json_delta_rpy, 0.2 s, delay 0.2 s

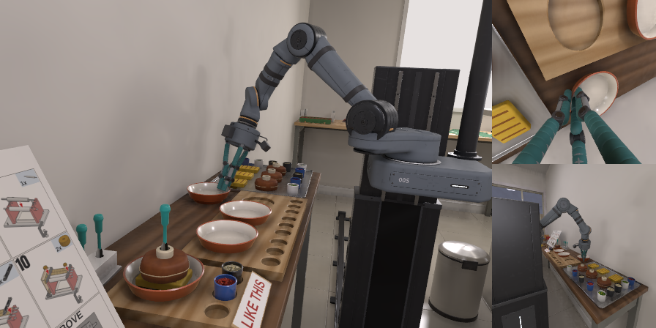R 106 -529 33, 33 -22 -92, 86 47 20, 10. Base. Camera 1154 -192 359, -94 -24 -22, -26 96 5

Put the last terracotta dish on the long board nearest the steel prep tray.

{"arm": {"position": {"x": 0.2, "y": 38.9, "z": 9.6}, "grip": 0.00}}
